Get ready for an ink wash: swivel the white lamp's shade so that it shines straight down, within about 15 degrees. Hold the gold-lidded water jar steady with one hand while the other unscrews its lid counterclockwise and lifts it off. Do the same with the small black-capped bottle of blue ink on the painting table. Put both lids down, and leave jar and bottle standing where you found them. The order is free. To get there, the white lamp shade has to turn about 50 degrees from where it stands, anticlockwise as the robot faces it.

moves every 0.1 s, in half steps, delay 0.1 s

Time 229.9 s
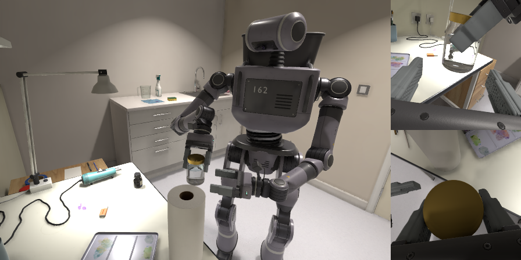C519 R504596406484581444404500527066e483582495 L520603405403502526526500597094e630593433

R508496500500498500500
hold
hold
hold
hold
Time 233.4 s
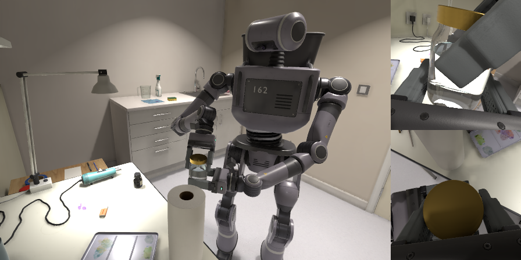C519 R505596406485581444403500526066e484582494 L500604411403502526526500597070e617583426

hold
hold
R500500500500500500523
hold
hold
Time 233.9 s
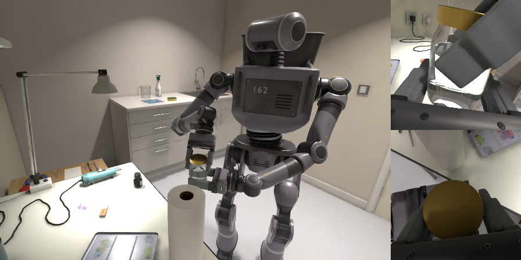C519 R505596406485581444403500526066e484582494 L500604411403502526526500597070e616583426

hold
hold
hold
R500498502504504499500
R499492502511514495500e497488470
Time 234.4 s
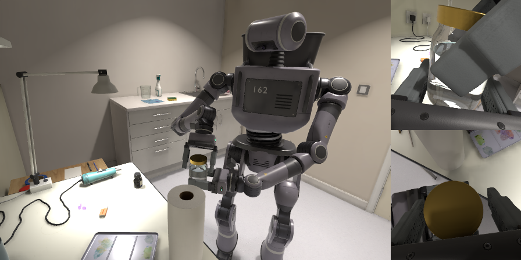C519 R505596406485581444403500526089e484582494 L500605411403502526526500597070e616583426

R499484504521528493500e493474444
R499476506528544487500e492458422
R499472506533560482500e492446414
R498472509532574478500e489434418
R500474508531586472492e478416431
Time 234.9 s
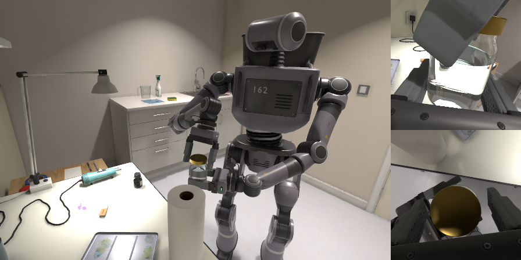C519 R505591407478593470420501560089e482574479 L500604411403502526526500597070e616583426

R504478509525598467500e472414451
R504482507518606465500e475428471
R510488506510610465500e472440494
R509492502505604470500e469444507
R504496501502580483500e474452510
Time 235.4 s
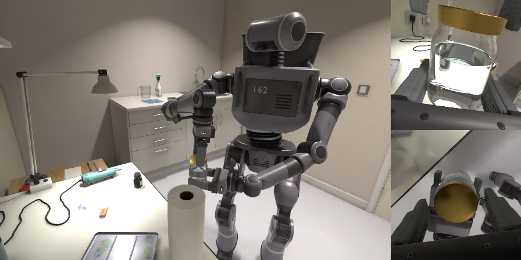C519 R506586408495600499498501600081e476556468 L500604411403502526526500597070e616583426

R502498501501552494460e483466506
R502500501500528500460e489478505
R502500500500516500490
R500500498500510500490
R500500500500506500490
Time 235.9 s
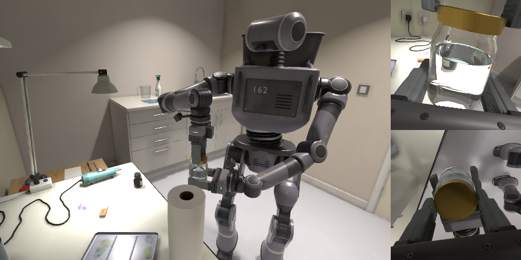C519 R506586408500600501530499595061e472547469 L501604412404502529529500596070e616582425

hold
hold
hold
hold
hold
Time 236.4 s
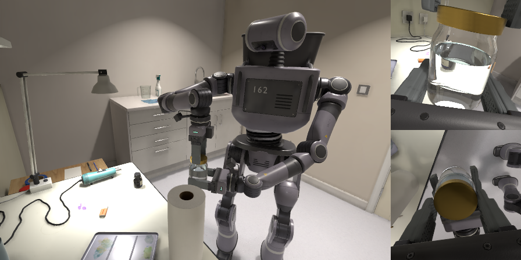C519 R506586408500600500530500596061e472547469 L501604412404502528528500596070e616582425

R500500500500480500500e491476504
R500500502498450500500
R501500506500418500500 L500498500
R501500506500400500500
R501500504500392500500
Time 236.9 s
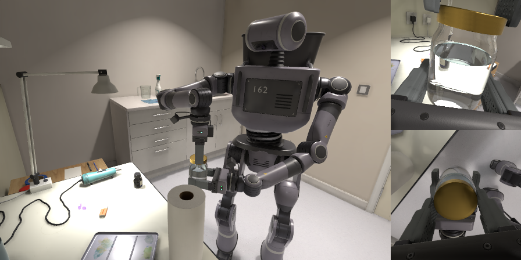C519 R506586409500600500490500600061e471544470 L500604411403502525525501597070e617583426

R499500506500388500500
R499498506500388498500
R499498506500388498500
R499500504500390500500
R499500504500390500500
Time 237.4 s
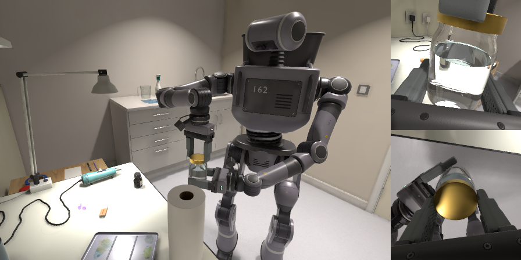C519 R506586409500600500412500548061e470542471 L500604412403503526526501597070e617583426

R497500505500390500500
R497498503500388498500
R497500503502388500500e496484501
R497500503502388500500
R497498503500390500500
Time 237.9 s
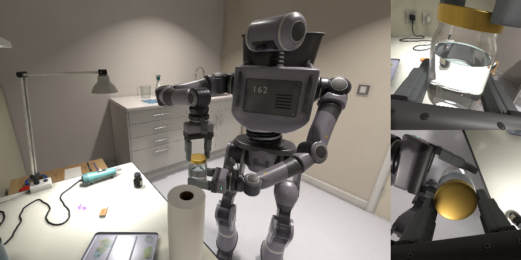C519 R505586409500600499411499454061e469540471 L500604412403503526526500597070e617583425

R496498501500390500500
R498500500502390500500
R498500499502390500500
R498500500500388500500
R498498500500388500500
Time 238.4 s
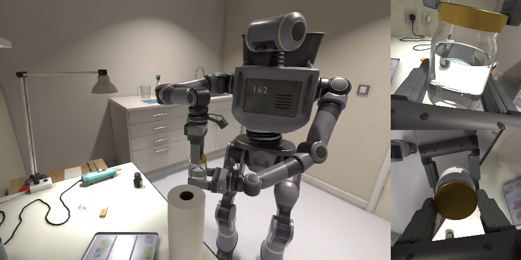C519 R505586408500600499487499401061e469538471 L500604411403503526526500597070e616583425

R500498500500390500500
R500500498500390500500
R500500498500390502500
R500500498500390502500
R502498500500390502500
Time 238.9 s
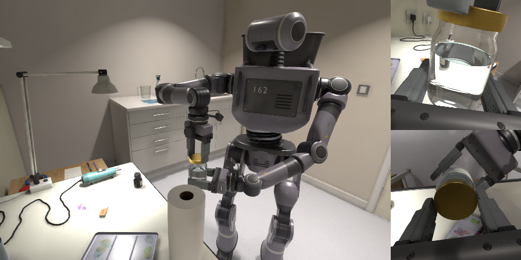C519 R505586408500600499575499434061e469537471 L500604411403503525525500597070e616583425

R502500500500388500500
R502500501500388500500
R502498501500398500500
R502490501498434500500
R502486500
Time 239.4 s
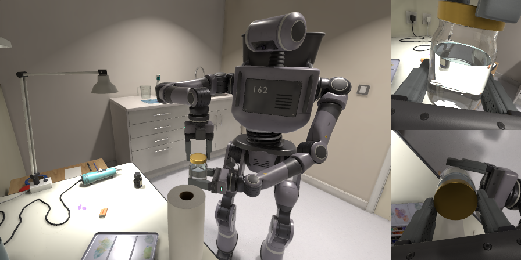C519 R505585408500600500598500521061e469536470 L500604411403502526526500597070e616583426

R500488500500496500500
hold
hold
hold
R500484500500506502500e500484498
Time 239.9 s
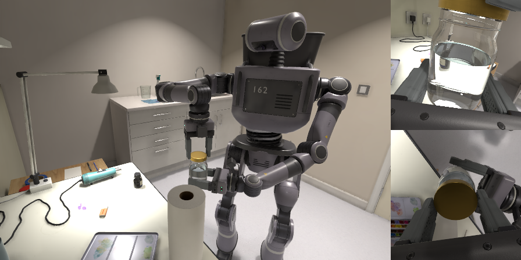C519 R505583408500600500597500526061e469535470 L500604411403502526526500597070e617583426

R493470497500514502500
R469468489500530500500
R439478477500548498500
R416494466500564498500
R408510458500574500500
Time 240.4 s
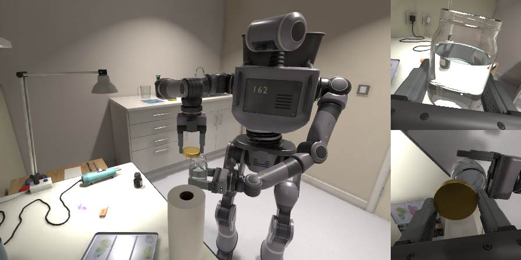C519 R497578404501600500600499499061e469532470 L500604411403502526526500597070e617583426

R413538453500578500500
R427562449500580500500
R443584452500578502500
R454592453500576502500
R463602464500576500500
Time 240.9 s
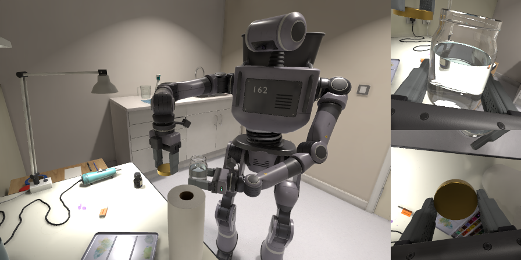C519 R477592393500600501576500435061e472536466 L500604411403502526526500597070e617583426

R468608477500578500500
R477612497500578502500
R486610511500576502500
R492606520500570500500
R495598524500562500500
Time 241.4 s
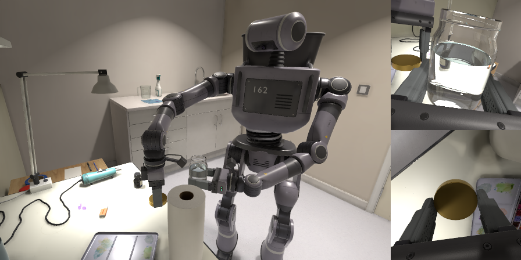C519 R470619391500600500518500402061e479547460 L500604411403502526526500597070e617583426

R496582519500546500500
R498568511500532500500
R499556504500520500500
R500548502500514500500
R500536502500508500500
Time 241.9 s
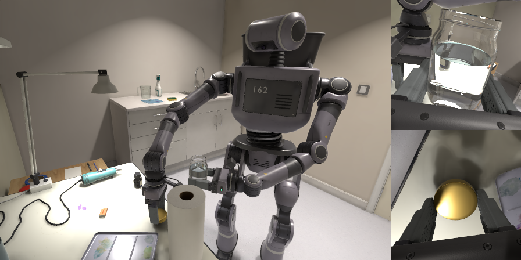C519 R470638395500600500485500401061e483557461 L500604411403502526526500597070e617583426

R500522500500506500517
R502512500
R500508500
hold
hold
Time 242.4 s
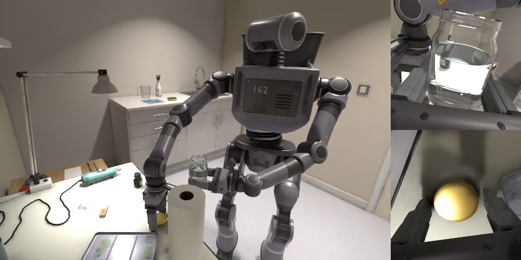C519 R470643395500600500482500402078e487559459 L500604411403502526526500597070e617583426

hold
hold
hold
hold
R500482500498502500500
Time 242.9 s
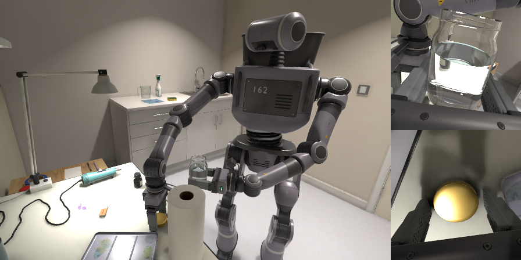C519 R470643395500600500482500402078e487559459 L500604411403502526526500597070e617583426

R500464500498506500500
R499438502496514501500
R499418504494520499503
R497398507487530499500
R496388509485540495505
